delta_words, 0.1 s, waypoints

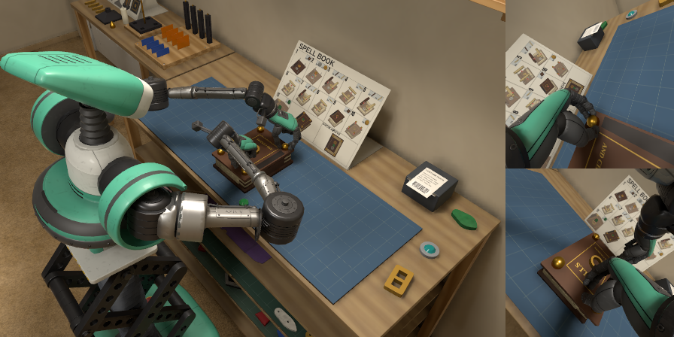R -46 995 1056, -1 100 0, 54 0 84, 12, tips 15 34 124, 24 61 125, 6 60 125, -10 40 66, -21 39 59. L 107 992 1137, -1 100 1, -100 -1 -1, 19, tips 16 -30 124, 24 -63 125, 7 -64 125, -10 -40 61, -21 -39 55. Base. Camera 1081, 0 70 72, 100 0 0

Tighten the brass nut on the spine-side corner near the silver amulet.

R down 8 near 2 tipnear 1 open 1t499500499i500499500m500500500r500500499l500500499 L right 2 away 1 cw 35 close 14t498491498i499504499m500504499r500500498l500500499 B500500500
